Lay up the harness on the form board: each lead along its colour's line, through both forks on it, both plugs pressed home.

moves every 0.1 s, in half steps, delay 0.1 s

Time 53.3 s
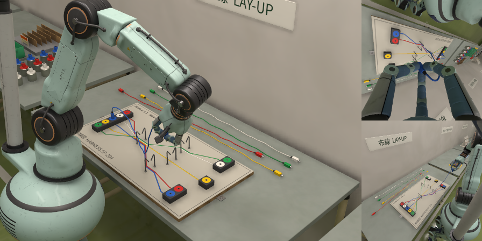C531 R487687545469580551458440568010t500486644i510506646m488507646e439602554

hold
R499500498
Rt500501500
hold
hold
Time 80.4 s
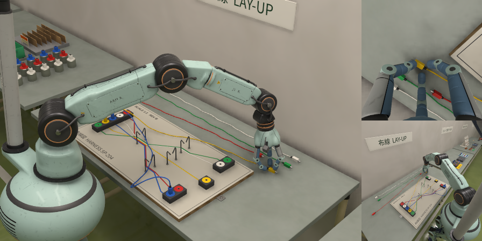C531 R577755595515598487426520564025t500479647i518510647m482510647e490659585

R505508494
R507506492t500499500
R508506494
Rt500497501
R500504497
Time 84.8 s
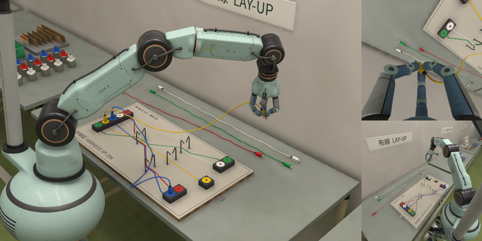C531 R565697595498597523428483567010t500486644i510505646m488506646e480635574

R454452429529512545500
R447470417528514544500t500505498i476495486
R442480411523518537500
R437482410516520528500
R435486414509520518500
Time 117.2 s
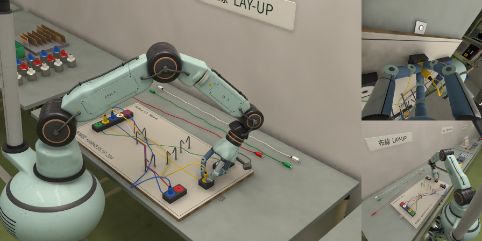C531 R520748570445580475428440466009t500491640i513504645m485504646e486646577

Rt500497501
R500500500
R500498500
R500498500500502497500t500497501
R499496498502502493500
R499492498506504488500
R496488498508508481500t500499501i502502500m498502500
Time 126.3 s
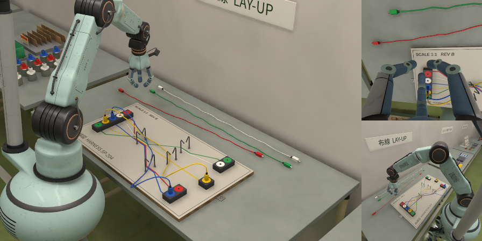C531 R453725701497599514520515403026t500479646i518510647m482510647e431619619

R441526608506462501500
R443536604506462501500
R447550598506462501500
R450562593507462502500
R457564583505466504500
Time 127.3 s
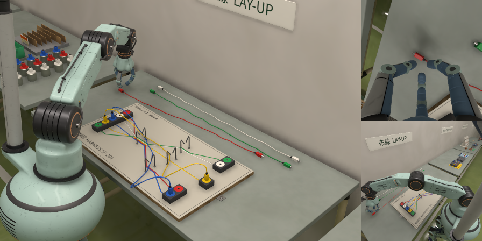C531 R429746742486598514568520429026t500479646i518510647m482510647e424662650

hold
R501500502500500500500
hold
hold
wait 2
R498508501
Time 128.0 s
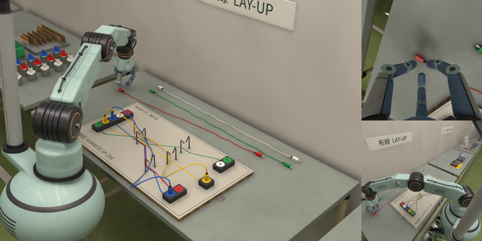C531 R428747743486598515568521430026t500479646i518510647m482510647e424664651

R497516502
R495528506
R495536506
R496532505
R498522504
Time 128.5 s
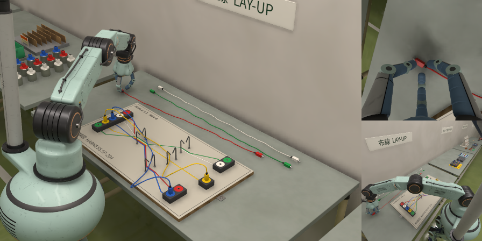C531 R428753744486598515568521430026t500479646i518510647m482510647e423669652

R495512504
R494508505
R495506506
R495506506t500499501
hold
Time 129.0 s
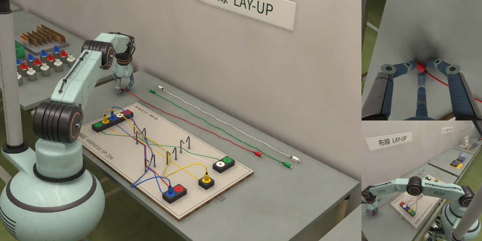C531 R426756746486598515568521430025t500480646i518510647m482510647e423673653

hold
R500504500
Rt500498502
Rt500497502
hold
Rt500499501i495497500m505498500
Rt500500499
Rt500501500i495497500m505497500
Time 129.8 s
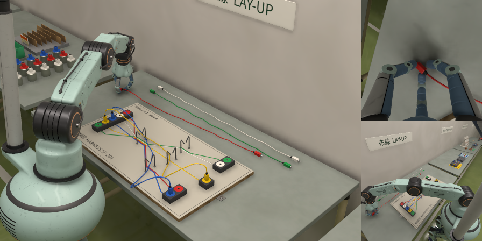C531 R426756746486598515568521430023t500480647i516509647m483510647e422674653

Ri495497500m505497500
Rt500499501i495497500m505497500
Rt500499500i497498499m501499499
Rt500504498i494497496m505497496
Rt500507497i492496495m507496495
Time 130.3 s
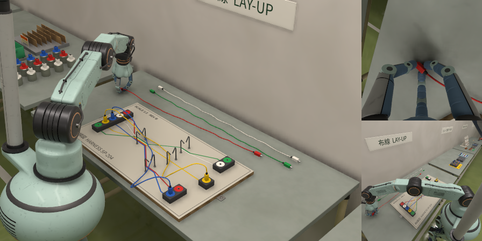C531 R426756746486598515568521430017t500480647i512506648m487507647e422674653

hold
R502496499
R502488499i492496496m508496496
R502478499t500505498i491495495m509495495
R500468500t500504499i489495494m511495495
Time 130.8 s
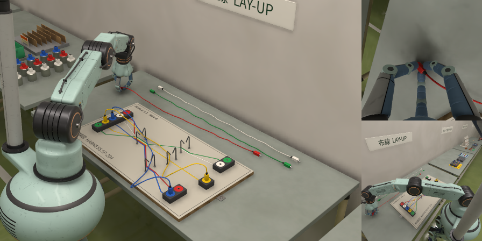C531 R426754746486598515568521430013t500484645i511506646m488506646e422673653

R500470500t500505498i488495493m512495494
R500480500t500506498i487495493m513495494
Rt500507497i486495492m514495493
hold
R500500500
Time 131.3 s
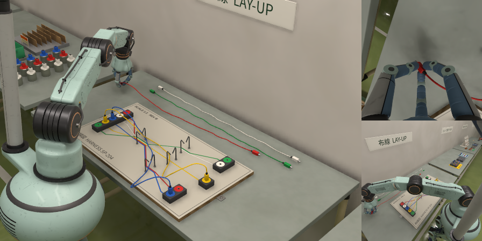C531 R426749746486598515568521430011t500485645i511505646m488505646e422670653

Ri485495492
Rm515495492
hold
Rt500507497i483494491m517494491
R504498492496502498500t500510495i479493488m520492488
R507494480492504496500i479492487m521492487
R512486463488510494500i478492487
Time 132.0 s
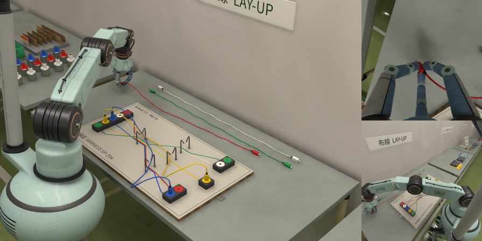C531 R427749745487598513568519429010t500486644i511505646m488505646e422670653

R522480446483514491500
R528474428475518487500i478493487m522493487
R533470415468522484500
R535468408467524483500t500508496i478493486
R539468405467524483500
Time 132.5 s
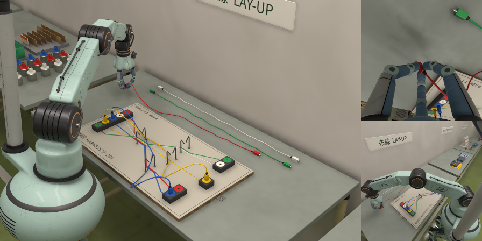C531 R433743729497600497558499419009t500487644i511505646m489506646e422657649

R539468405467524483500
R538470408465524481500
R537470407465526481500t500507497i477494486
R530472407464526482500m523493487
R502480410464526485500
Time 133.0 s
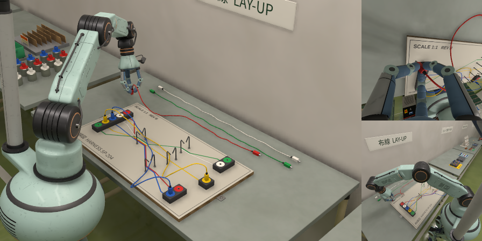C531 R445734700511592463532462413009t500487644i511505646m489506646e424646643

R472494423464524489500m523494487
R465518444471518492500
R471542469482510496500t500506497
R483538488
R494526495497502500500i477494486
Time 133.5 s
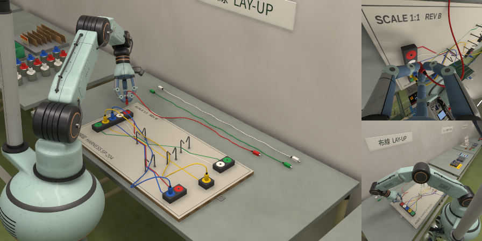C531 R440737684510580441514440421009t500487644i511505646m489506646e423647644

R499512498
R500508500t500505497
Rm523494486
hold
Rt500505498i477495486
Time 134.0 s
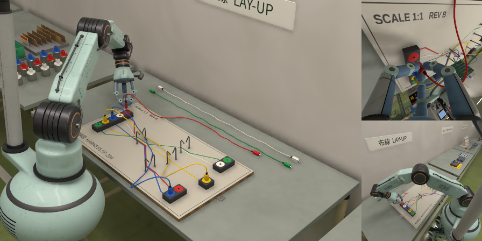C531 R440740683510580441514440421009t500487644i510505646m489506646e423649645

hold
Rm523495486
hold
Rt500504498
R501504502497500500500
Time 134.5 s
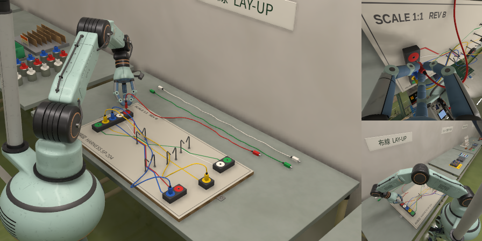C531 R440740683510580441514440421009t500487644i511506646m489506646e423649645

R502510503494500499500
R502514503493500498500
R501514502494500499500i476495485
R499512498497500500500m524495486
R499510496
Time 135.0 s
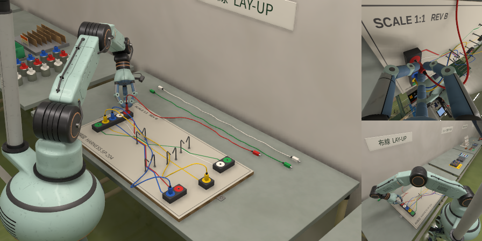C531 R440742684511577437513436424009t500487644i511506646m489506646e423654647

R498510497t500503499
R500510500
Ri475495485
hold
hold
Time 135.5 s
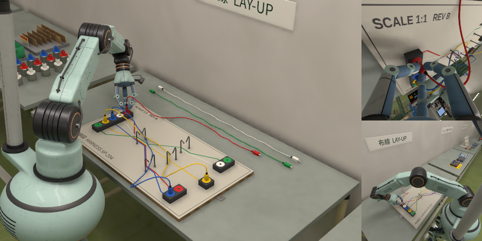C531 R440744684511577437513436424010t500488644i511507646m489508646e423655648

R500510500
R500518500t500501500m524494486
R500522500
R500522500
Rt500507496i481485487m519485487
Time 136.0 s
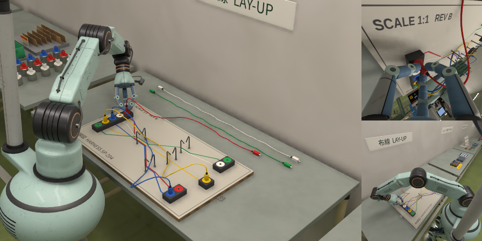C531 R440745684511577437513436424011t500489643i511510646m489511646e423656648

hold
R502516499
Rt500502499i479494488m520493488
R500506497t500500501i479498489m521495488
Rt500499501i479499489
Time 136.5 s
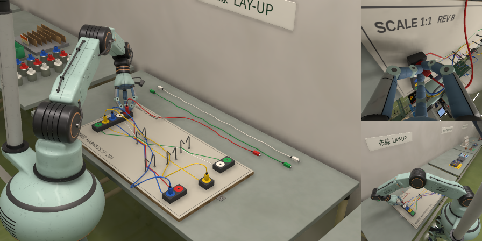C531 R440747684511577437513436424003t500495640i511500644m489504645e423657649

Ri486496492m516494491
R500502497i494499498m506498498
R500498497t500499500i501500500m499500500
Rt500497500i502502500m497502500
Rt500497500i503502500
R500500497503498500500i502502500m498502500
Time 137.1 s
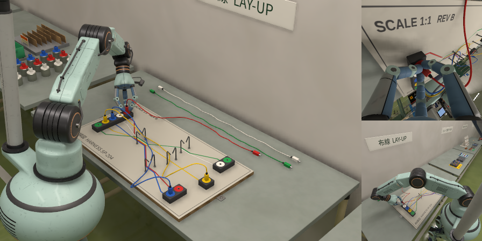C531 R440747684511577437513436424006t500493640i513500645m487504645e423656648

R500498497507494502500t500498501m499501500
R500494497512488503500t500498501
R500490497521484504500
R499486496528478507500
R501484494533472510500t500501500
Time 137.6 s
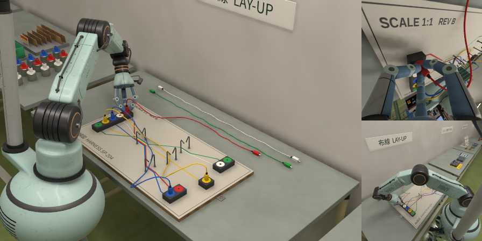C531 R440746683514583446521444420011t500490641i514502645m485506645e422648645

R501480494539468515500t500502500
R501478494542466519500
R502480493540466520500
R502484496533470520500
R503488498525476516500
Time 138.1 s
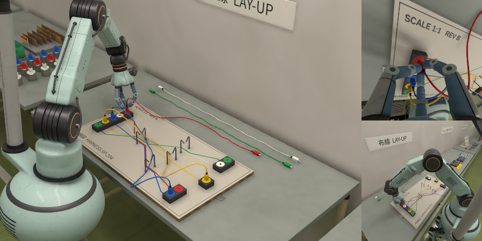C531 R440742683511598482552479417010t500492641i515502645m485506645e423625628

R503490498520482513500t500496502i503504500m499502500
R502494499513488510500t500492504i503506501m498503501
R500496500508494507500t500491504i503506501m498504501
Rt500493503i502504501m498503501
R500500500501498502500t500495502i501503501
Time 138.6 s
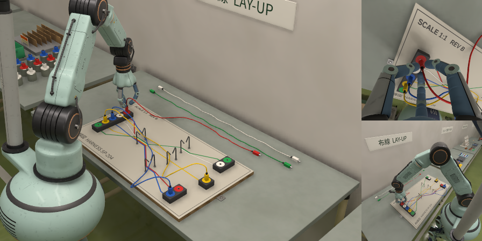C531 R440740682501600499565498424017t500486643i517506645m484508646e426619621

hold
Rt500498501
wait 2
Rt500504500i496498500m504498500
hold
Rt500504500i496498500
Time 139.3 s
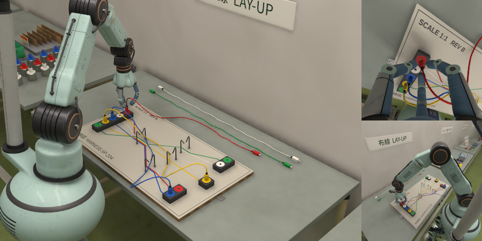C531 R440739682500600500566500425023t500480646i517510647m483510646e426619620

Rt500504500i496498500m504498500
Rt500504500i496498500m504498500
Rt500504500i496498500m504498500
Rt500502499i497498498m503498498
Rt500505498i492495496m507496496
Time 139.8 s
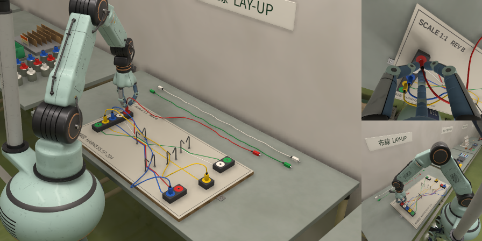C531 R440739682500600500566500425010t500487646i511507647m489507647e426619620

Rt500509496i488493493m512493493
Rt500509495i488493493m512493493
Rt500502499i495498498m506498498
Ri496499499m504499499
R499502498
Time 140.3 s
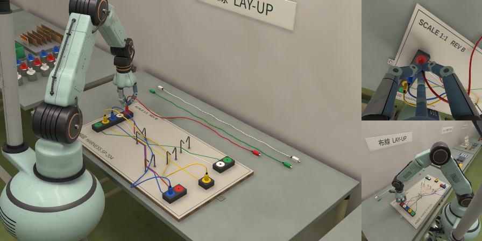C531 R440740682500600500566500425001t500492644i508503645m492503645e426619620

R497506500500502500500t500501500i495499498
R497512500
R497520500i495498497m505498497
R499526498t500503499i494498497m507498497
R500530500t500504498i492497496m507497497
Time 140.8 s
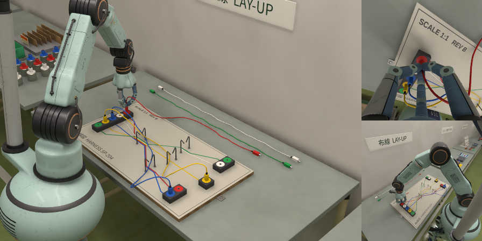C531 R440740682500600500566500424001t500492645i508503645m492503644e426619621

R500532500t500505498i491497496m507497498
R500528500t500506497i490496495m508497497
R500532500t500507497i489496495m509496497
Ri488495494m510496496
Rt500507497
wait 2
R500522500
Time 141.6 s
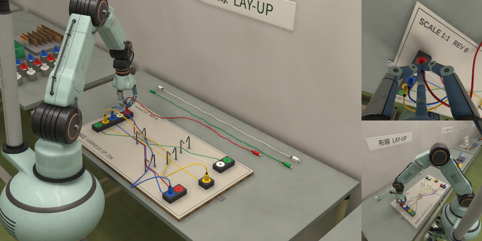C531 R440742682501600501566500425001t500492644i509503644m493503643e426620622

R500514500
R500504500
R500498500
R500496500
hold
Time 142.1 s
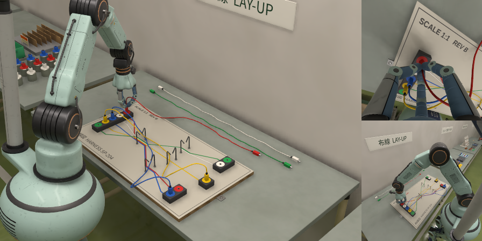C531 R440742682500600500566500425001t500492645i509503645m493503644e426619621

Rt500506497i489496494m509496496
Rt500505497i490496495m508497496
Rt500504498i491497496m507497497
Rt500500499i495499497m503500498
Rt500493501i503504500m495504501
Rt500488502i509507501m490507502
Ri510508501m490508502
Ri508505501m493505501
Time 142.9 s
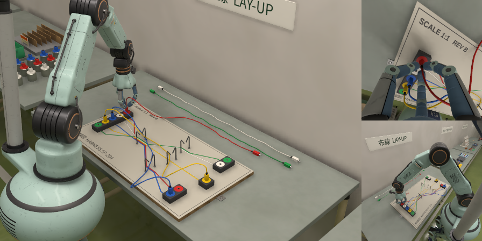C531 R440741682500600500566500425015t500483646i513507646m487507646e426619621

Ri503502501
hold
hold
R495494506
R489484516
R481466525
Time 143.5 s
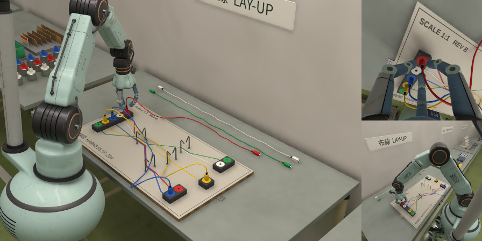C531 R439741683500600500566500425026t500479647i518510647m482511646e426619621

R478446527
R489422521500492500500
R508412507500480503500
R542432483500462503500
R575458463502446503500
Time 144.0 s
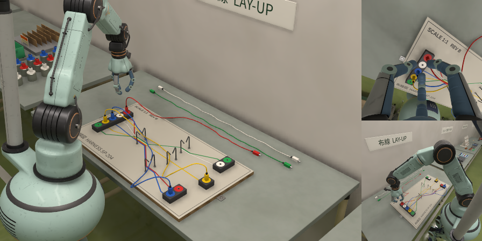C531 R436724688500600500571500429026t500479647i518510647m482511646e423615617

R592476450501434504500
R605482443501426504500
R608494443501424504500
R611506441500422503500
R609518442498422504500
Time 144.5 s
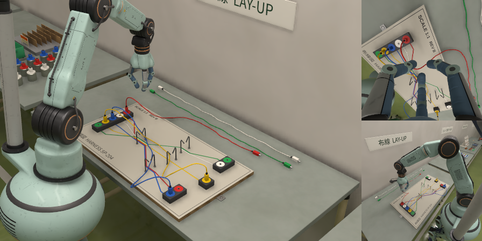C531 R461717675495600500599505484026t500479647i518510647m482511646e432612608

R605526443498424504500
R606528442497424502500
R606528442497424502500
R606528442497422502500
R605528443497424502500
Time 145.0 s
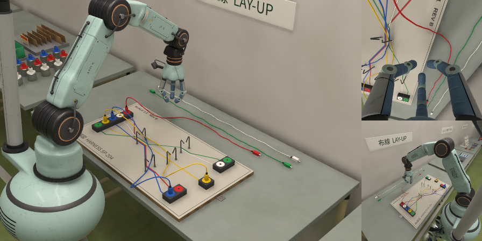C531 R491723660492600494584510553026t500479647i518510647m482511646e446618607

R605528443496424501500
R606528442496424501500
R603526444496424501500
R603528444494424499500
R603528444493424498500
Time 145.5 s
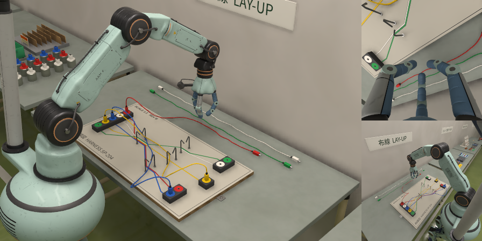C531 R521730644496599487528514595026t500479647i518510647m482511646e462629606

R602528445494424499500
R599532445496426498500
R594536449495430496500
R583538454495436496500
R569536462496444495500
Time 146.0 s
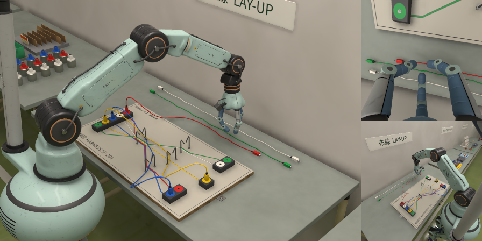C531 R546738630505598483466518593026t500479647i518510647m482511646e475643602

R554528472499456496500
R541522479498466497500
R528516487498476497500
R515510494499488498500
R508504497500494500500
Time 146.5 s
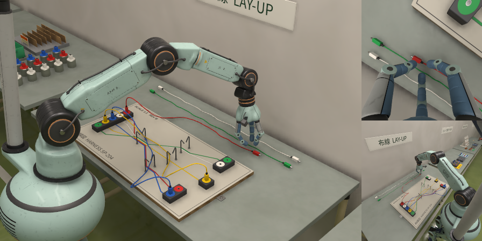C531 R563746622514598485431521569026t500479647i518510647m482511646e482651599

hold
hold
hold
hold
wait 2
R503508500
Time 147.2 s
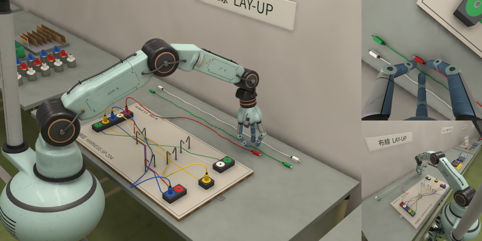C531 R564747621515598485428521566026t500479647i518510647m482511646e482652598

R504518499
R507530500502500499500
R510536500
R507530500
R504524499
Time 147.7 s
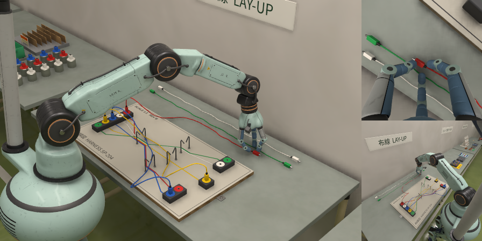C531 R566753621515598486428521566026t500479647i518510647m482511646e484656598

R505512496
R505508494
R505508494t500499500
R505508494t500498500
hold
